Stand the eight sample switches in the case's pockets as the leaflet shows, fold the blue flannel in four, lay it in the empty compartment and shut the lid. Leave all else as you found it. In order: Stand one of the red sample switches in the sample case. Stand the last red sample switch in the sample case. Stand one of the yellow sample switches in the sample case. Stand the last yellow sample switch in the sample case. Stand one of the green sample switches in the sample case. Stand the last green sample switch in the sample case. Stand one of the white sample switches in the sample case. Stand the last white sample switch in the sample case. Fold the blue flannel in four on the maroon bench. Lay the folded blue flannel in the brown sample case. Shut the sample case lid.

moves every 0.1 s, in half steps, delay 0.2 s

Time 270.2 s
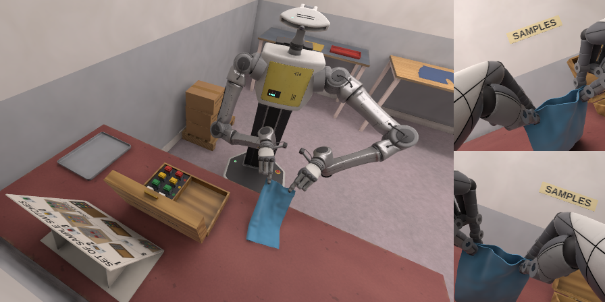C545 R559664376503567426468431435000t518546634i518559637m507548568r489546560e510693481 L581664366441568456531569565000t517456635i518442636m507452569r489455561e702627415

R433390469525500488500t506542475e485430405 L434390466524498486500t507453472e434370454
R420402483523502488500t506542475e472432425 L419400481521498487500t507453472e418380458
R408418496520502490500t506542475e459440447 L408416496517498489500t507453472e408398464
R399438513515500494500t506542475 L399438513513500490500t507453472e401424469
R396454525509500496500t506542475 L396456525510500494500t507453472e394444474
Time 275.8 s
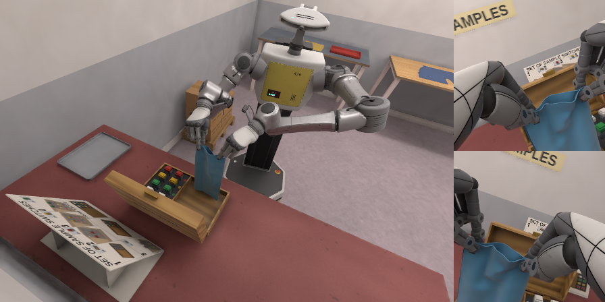C545 R488641390508585448452457423000t518548634i517561637m507548568r489546560e479680486 L508640378450585484547543577000t517456635i518442636m507451568r489453560e633594397

R479552453500494500500t505540476 L482554456500492500500t507453472e473544502
R477554449498494501500t505540476 L479556454500494500500t507453472
R474556448498496501500t505540476 L478556451500494500500t507453472
R474556446498496501500t505540476 L477556449t507453472
R473556444498496501500t505540476 L477558449499496503500t507453472e462560513
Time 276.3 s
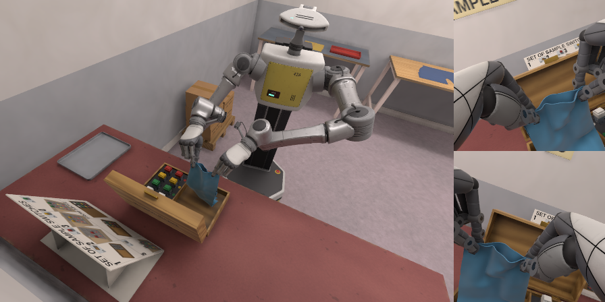C545 R482655378511585449456458421000t518548634i517561637m507548568r489546560e481683489 L503655367452586482544542579000t517456635i518442636m507451568r489453560e625606398

R473556444498496501500t505540476 L477560449499494503500t507453472e460558518
R474558446498496501500t505540476 L477558449498494501500t507453472
R474558446498496501500t505540476 L478560451498494501500t507453472
R474556446498496501500t505540476 L477558449499494503500t507453472
R479546454498496501500t505540476 L481548458t507453472
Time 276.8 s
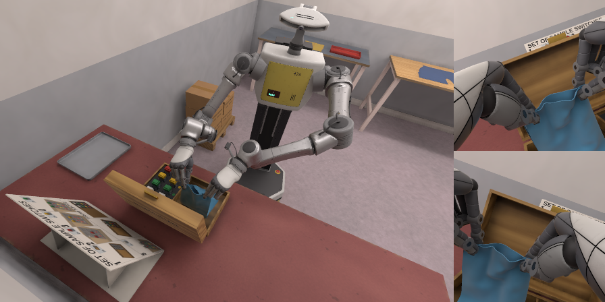C545 R475671363513585449459458419000t518548634i517561637m507548568r489546560e483682486 L496671353452586480541542581000t517456635i518442636m507451568r489453560e615620402

R488522477t505540476 L492524480t507453472
Rt505540476 L500502496498498501500t507453472
Rt505540476 Lt507453472
Rt505540476 Lt507453472
Rt505540476 Lt507453472
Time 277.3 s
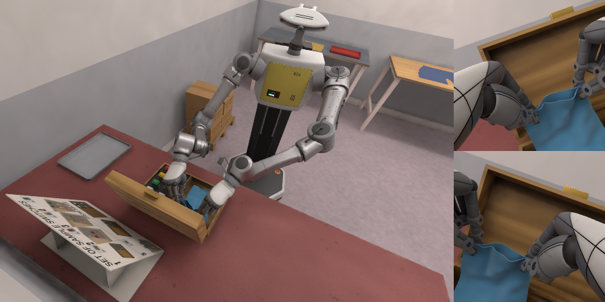C545 R471679356514585449461457418000t518548634i517561637m507548568r489546560e483681483 L493679346452585479539542582000t517456635i518442636m507451568r489453560e609627406

R502498499t505540476 L503498501t507453472
R506498498t505540476 L505498502t507453472
Rt505540476 Lt507453472
Rt505540476 Lt507453472
R503496501t505540476 L503496501t507453472
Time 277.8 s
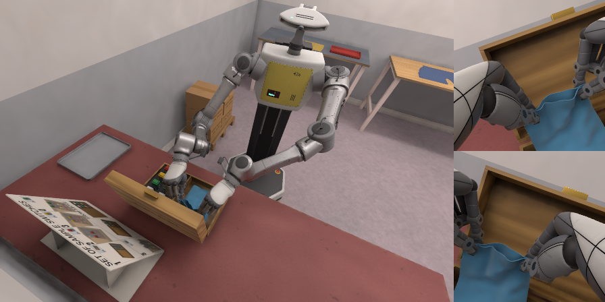C545 R471679355513585449461457418000t518548634i517561637m507548568r489546560e484681483 L493679346452585479539542582000t517456635i518442636m507451568r489453560e609627406

Rt505540476 Lt507453472
R503496501t505540476 Lt507453472
R503478501t505540476 L503478503t507453472
R503456501t505540476 L503454501t507453472e497462493
R501440502500500500500t505540476 L503440501t507453472
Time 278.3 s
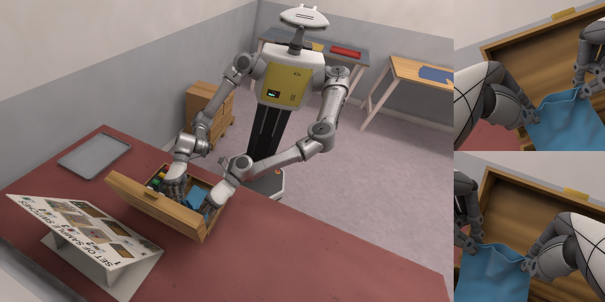C545 R471679355513585449461457418000t518548634i517561637m507548568r489546560e483681482 L493679346452585479539542582000t517456635i518442636m507451568r489453560e610627406

R501438502t505540476 L501438502t507453472
R501440502t505540476 L501438502t507453473
R503440501t505540476 L501440502t507453473
R501458502t505540476 L503458501t507453472
R503480501t505540476 L503480503t507454473
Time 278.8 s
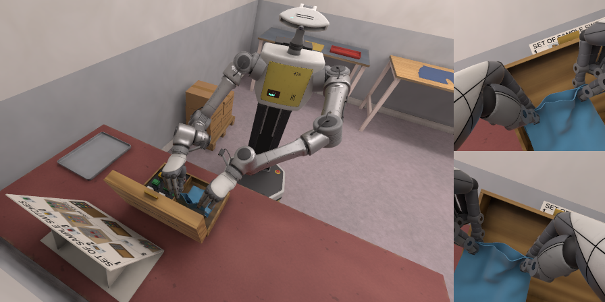C545 R471664355513585449461457418000t518548634i517561637m507548568r489546560e480675478 L493664345452585478539542582000t517456635i518442636m507451568r489453560e611614403

Rt505540476 Lt507454473
Rt505540476 Lt507454473
Rt505540476 Lt507454473
Rt505540476 Lt507454473
R503496503t505540476 Lt507454473
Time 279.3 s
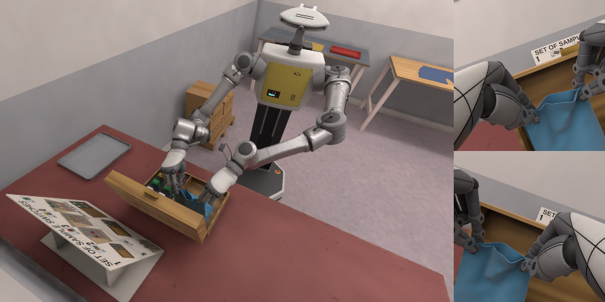C545 R471661355514585449461457418000t518548634i517561637m507548568r489546560e479674477 L493660345452585479539542582000t517456635i518442636m507451568r489453560e611613403

R504496505t505540476 Lt507454473
Rt505540476 L503498503t507454473
Rt505540476 Lt507454473
Rt505540476 Lt507454473
Rt505540476 Lt507454473
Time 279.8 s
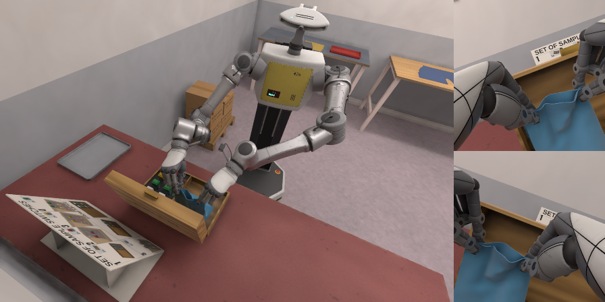C545 R471661356514585449461457418000t518548634i517561637m507548568r489546560e479674478 L493660346452585479539542582000t517456635i518442636m507451568r489453560e611613403

Rt505540476 Lt507454473
Rt505540476 Lt507454473
Rt505540476 Lt507454473
Rt505540476 L503496503t507454473
Rt505540476 Lt507454473
Rt505540476 Lt507454473
Rt505540476 Lt507454473
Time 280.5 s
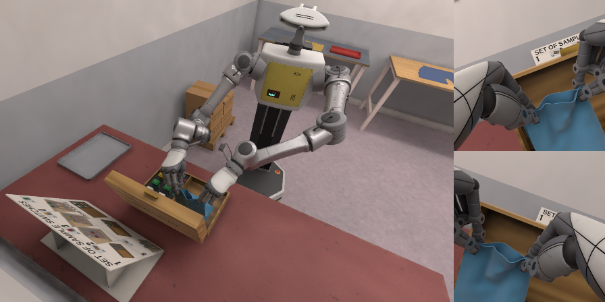C545 R471661356514585449461457418000t518548634i517561637m507548568r489546560e479674478 L493660346452585479539542582000t517456635i518442636m507451568r489453560e611613403

Rt505540476 Lt507454473
Rt505540476 Lt507454473
Rt505540476 Lt507454473
Rt505540476 Lt507454473
Rt505540476 Lt507454473
Rt505540476 Lt507454473
R503496503t505540476 Lt507454473
R510472515502500499500t505540476 L510474515t507454473e502472495
R520440533t505540476 L519440536502500499500t507454473
R526416548502500499500t505540476 L526414548t507454473
R528412553502498499500t505540476 L528410553t507454473
R529416555506498498500t505540476 L530416557503500497500t507454473e526422496
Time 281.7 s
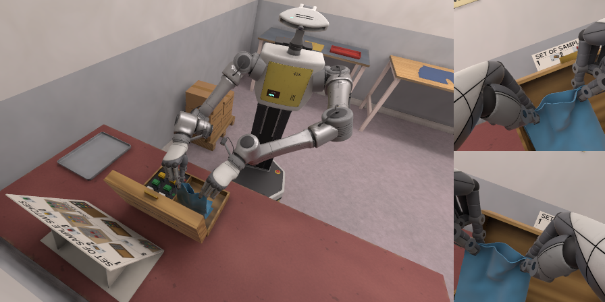C545 R474651361514585450461458418000t518548634i517561637m507548568r489546560e477672478 L495651351452585479538542582000t517456635i518442636m507451568r489453560e616603401

R532422558507498497500t505540476 L531424561507500495500t507454473e526418500
R535430566509500496500t505540476 L533430566510500494500t507454473e528420504
R538438571510500494500t505540476 L538436571512500493500t507454473e531424507
R540446577512500493500t505540476 L540444577512502493500t507454473e527432508
R542456578515498494500t505540476 L541458580514502492500t507454473e528438510
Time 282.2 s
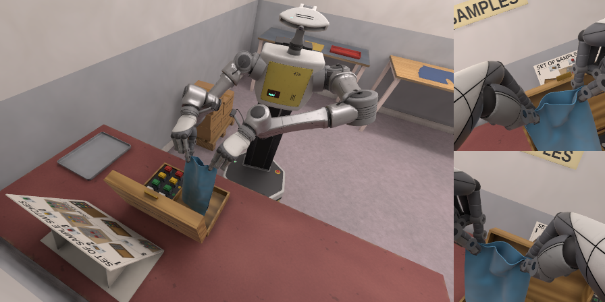C545 R482633377516587454460464416000t518548634i517561637m507548568r489546560e471666476 L503632367455588484539536585000t517456635i518442636m507451568r489453560e625583401

R540472577517498493500t505540476e480474499 L541474579516500491500t507454473e523448510
R537486576519498492500t505540476e464468517 L539486575516500491500t507454473e519458510
R536500572519500492500t505540476e450464536 L538498571516500491500t507454473e516470507
R533512566517500493500t505540476e446462548 L535510566516500491500t507454473e512482504
R527526550512498493500t505540476e453474556 L527524551510500494500t507454473e506498500
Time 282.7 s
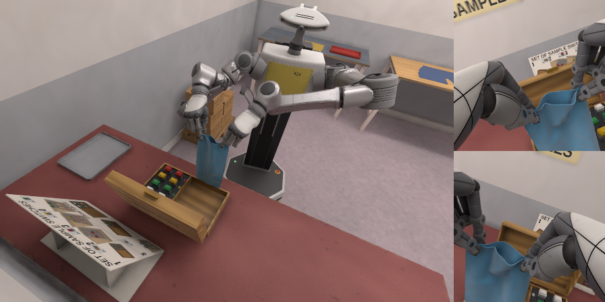C545 R491627397521591465458477412000t518548634i517561637m507548568r489546560e464660479 L512627387459591495541523588000t517456635i518442636m507451568r489453560e631571403

R518538534t505539476e475498551 L518538534505500496500t507454473
R511532517t506539476i511450470e494512533 L510534515t507454473
R505516507t505538476 L505516507t507454473
Rt505538476 Lt507454473
Rt505537476 Lt507454473
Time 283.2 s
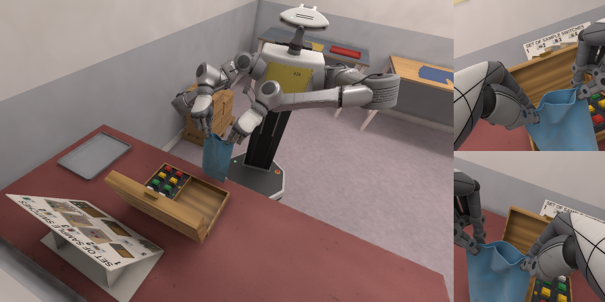C545 R495634405524592470458482411000t519550633i517563637m507548568r489546560e458658490 L516634395462593499542518589000t517456635i518442636m507451568r489453560e632573402

Rt505537477 Lt507454473
Rt505537477 Lt507454473
Rt505537477 Lt507454473
Rt505537477 Lt507454473
Rt505537477 Lt507454473
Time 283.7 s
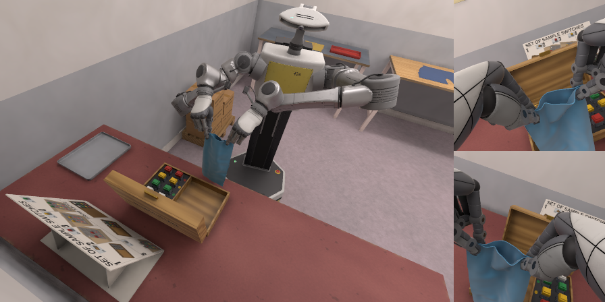C545 R495634405525592471458483411000t519551633i517564638m507548568r489546560e458658490 L516634395462593500542517589000t517456635i518442636m507451568r489453560e632573402

Rt505536477 Lt507454473
Rt505536477 Lt507454473
Rt505536477 Lt507454473
Rt505536477 Lt507454473
Rt505536477 Lt507454473
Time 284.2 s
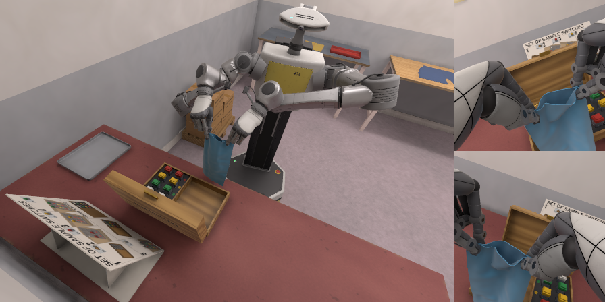C545 R495634405525592471458483411000t519551633i517564638m507548568r489546560e458658490 L516634395462593500542517589000t517456635i518442636m507451568r489453560e632573402

Rt505536477 Lt507454473
Rt505536477 Lt507454473
Rt505536477 Lt507454473
Rt505536477 Lt507454473
Rt505536477 Lt507454473
